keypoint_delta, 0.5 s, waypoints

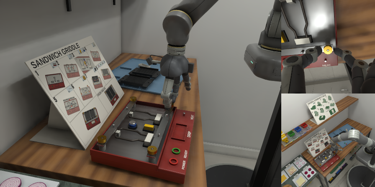R 121 356 712, -1 100 0, 45 0 90, 31, tips 0 -28 176, 30 124 158, 0 26 178, -30 124 158. Base. Camera 1301, 1 42 91, 100 -3 0

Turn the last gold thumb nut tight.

R500498501549501497450500503t500500500i500501499m500501500r500501499 B500500500
